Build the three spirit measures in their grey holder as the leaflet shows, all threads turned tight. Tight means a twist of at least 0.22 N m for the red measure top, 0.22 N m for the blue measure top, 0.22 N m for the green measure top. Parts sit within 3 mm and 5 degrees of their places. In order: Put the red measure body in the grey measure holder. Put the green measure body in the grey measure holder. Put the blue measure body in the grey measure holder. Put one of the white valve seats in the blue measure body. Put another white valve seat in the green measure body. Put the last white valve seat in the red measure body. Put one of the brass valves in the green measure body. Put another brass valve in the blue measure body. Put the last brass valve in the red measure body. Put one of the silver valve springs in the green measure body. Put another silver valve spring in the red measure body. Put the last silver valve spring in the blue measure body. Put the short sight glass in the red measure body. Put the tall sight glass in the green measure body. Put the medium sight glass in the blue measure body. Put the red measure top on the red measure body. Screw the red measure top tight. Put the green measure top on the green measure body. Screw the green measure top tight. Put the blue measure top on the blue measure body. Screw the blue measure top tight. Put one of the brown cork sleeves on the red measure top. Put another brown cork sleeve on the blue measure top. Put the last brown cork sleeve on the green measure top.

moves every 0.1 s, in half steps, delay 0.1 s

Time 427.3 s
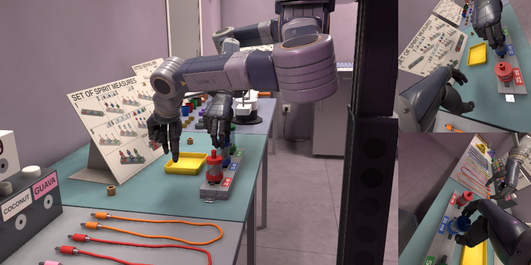C516 R516582513500600501467501406052t515513625i524580625m506580625r490540565l479539559e527513614 L481576473500600500527500404051t515487624i523420625m506420625r490459566l478461559e542516396

R500496500498440500500e495510490
R502498500498432500500e503564490
R504500500500424500500
R504500502500420500500
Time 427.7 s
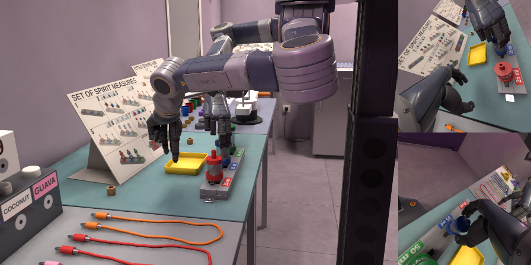C516 R515582513499600500515500401052t515513625i524580625m506580625r490540566l479539560e525514612 L481576473500600500527500404051t515487624i523420625m506420625r490459566l478461559e542516396

R504498502500420500500
R502498500500420500500e469508438
R502500500500420500500
R502500502500420500500e470494427
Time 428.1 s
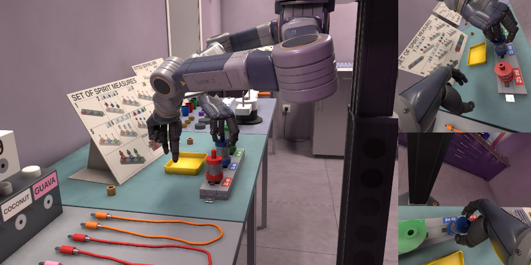C516 R516582513500600500569500428052t515513625i524580625m506580625r490540566l479539560e520520601 L481576473500600500527500404051t515487624i523420625m506420625r490459566l478461559e542516396

R502500502500424500500t500504500i500496500m500496500
R502498502500438500500t500510500i500495500m500490500
R502500502500456502500t500505500m500495500e488488459
R502500502500478502500t500505500i500496500m500495500
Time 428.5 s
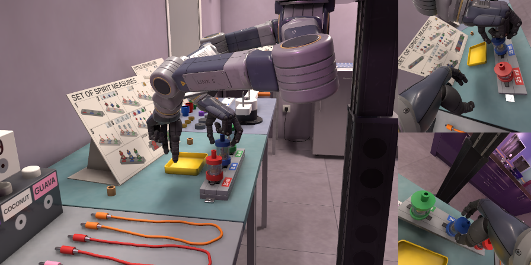C516 R516582513501600499597499475045t515516625i524577625m506577625r490540566l479539560e515519586 L481576473500600500527500404051t515487624i523420625m506420625r490459566l478461559e542516396

Rt499499500i500496500m500501500
R502500502502502500500i500496500
R502500502500506500500t500506499i500499500m500497499
R504500502500516500500t501514497i500497499m500493498r500500497l500500497
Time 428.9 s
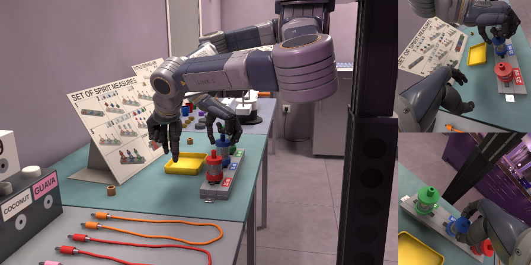C516 R515582513500600500599500484041t515517625i524572625m506575625r490540566l479539560e514518584 L481576473500600500527500404051t515487624i523420625m506420625r490459566l478461559e542516396

R504500502500530500500t501519496i499494499m500491498l501500497
R502498502500546500500t500511498i499496499m500494498r500500497e512506543
R502498502500560500500m500493498r500500497l501501498
R502498502500566500500l500500498e521504559
